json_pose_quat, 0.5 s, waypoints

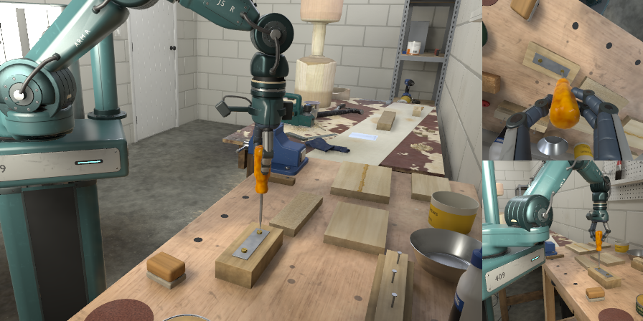R 294 415 184, 0 0 -100, -96 28 0, 19, tips 0 -17 121, 10 18 123, -10 15 123. Camera 890 146 417, -88 33 -33, 34 94 3
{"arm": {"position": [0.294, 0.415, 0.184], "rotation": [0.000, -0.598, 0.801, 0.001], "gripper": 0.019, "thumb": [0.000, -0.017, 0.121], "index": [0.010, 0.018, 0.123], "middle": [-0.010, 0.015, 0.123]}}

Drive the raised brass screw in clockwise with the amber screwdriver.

{"arm": {"position": [0.293, 0.416, 0.180], "rotation": [0.000, -0.597, 0.802, 0.001], "gripper": 0.004, "thumb": [0.000, 0.007, 0.110], "index": [0.010, -0.005, 0.112], "middle": [-0.010, -0.001, 0.115]}}
